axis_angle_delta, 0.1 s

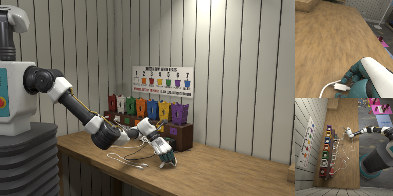R 302 -671 20, 25 -32 -92, -78 -63 0, 11, tips 15 28 124, 15 66 125, 6 43 74, -10 41 65, -22 40 59. Base. Camera -965 -834 530, 97 22 -14, 22 -97 0

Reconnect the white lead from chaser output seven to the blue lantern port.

position: -0.3 0.7 1.0; gripper: 1.1; thumb: 0.0 -0.1 0.0; index: 0.0 0.0 0.0; middle: 0.0 0.0 0.0; ring: 0.0 -0.1 0.1; little: 0.1 -0.1 0.1
base: 0.0 0.0 0.0
